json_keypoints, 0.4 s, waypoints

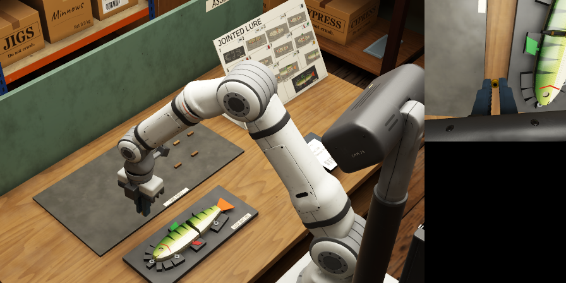R 553 140 92, 0 0 -100, -99 -16 0, 10. Base. Camera -351 843 1312, 52 -55 -66, -73 -69 0
{"arm": {"points": [553.1, 139.9, 212.4, 567.9, 142.1, 92.4, 538.2, 137.2, 92.4]}, "base": [0.0, 0.0, 0.000]}

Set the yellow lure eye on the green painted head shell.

{"arm": {"points": [465.4, 170.9, 199.3, 478.3, 172.2, 79.2, 451.0, 167.5, 79.4]}, "base": [-0.1, 0.0, 0.000]}
